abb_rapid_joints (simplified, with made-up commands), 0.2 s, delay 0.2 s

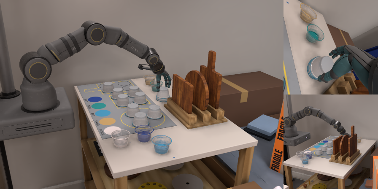R joints -8 58 2 64 20 23 -38, 665 138 64, 3 -6 -100, 87 49 0, 68, tips 13 -1 105, 20 79 105, 6 79 105. Torso joints 539. Base. Camera 53 -1148 616, 33 86 -38, 93 -36 0
MoveAbsJ [-8.4,58.1,1.9,64.1,19.9,23.1,-38.0], v10, fine, tool0;
g_MoveTo 68.0;
Set_thumb [13.0,-1.3,104.5];
Set_index [20.3,79.1,105.3];
Set_middle [5.6,79.4,105.4];
Set_torso [538.6];
Set_base [0.0,0.0,0.0];

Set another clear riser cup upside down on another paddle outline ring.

MoveAbsJ [-7.9,59.9,2.6,63.8,20.1,21.6,-38.8], v40, fine, tool0;
g_MoveTo 67.9;
Set_thumb [12.9,-1.2,104.6];
Set_index [20.3,78.7,105.3];
Set_middle [5.6,79.6,105.4];
Set_base [0.1,0.0,0.0];
